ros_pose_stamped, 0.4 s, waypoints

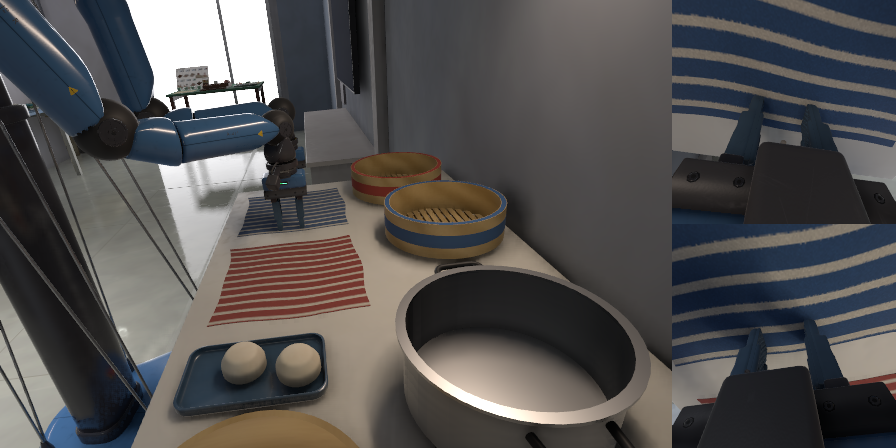R 431 87 13, 0 0 -100, 100 9 0, 40. L 412 305 13, 0 1 -100, -100 -9 0, 40. Base. Camera 574 -751 390, -4 91 -42, 100 0 -9
right_pose: {position: {x: 0.4312, y: 0.0874, z: 0.0133}, orientation: {x: 0.676, y: 0.737, z: 0.001, w: 0.001}}
right_gripper: {position: 0.0399}
left_pose: {position: {x: 0.4123, y: 0.3050, z: 0.0132}, orientation: {x: -0.737, y: 0.676, z: 0.002, w: 0.002}}
left_gripper: {position: 0.0400}
base: {forward: 0.0000, left: 0.0000, turn_left: 0.000}

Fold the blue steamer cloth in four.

right_pose: {position: {x: 0.4313, y: 0.0875, z: 0.0130}, orientation: {x: 0.676, y: 0.737, z: 0.000, w: 0.000}}
left_pose: {position: {x: 0.4116, y: 0.3053, z: 0.0140}, orientation: {x: -0.737, y: 0.676, z: 0.003, w: 0.000}}
left_gripper: {position: 0.0401}
base: {forward: -0.0001, left: 0.0000, turn_left: 0.000}
